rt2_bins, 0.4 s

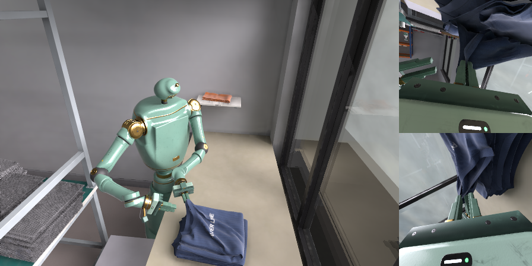R 506 -323 987, 55 73 -40, -35 -23 -91, 16. L 523 -237 964, 87 -44 -22, 45 89 1, 3. Base. Camera 1209 -857 1877, -62 63 -47, 71 70 1

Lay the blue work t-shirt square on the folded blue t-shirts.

0 116 127 92 118 136 120 218 120 138 143 129 131 120 243 128 128 128
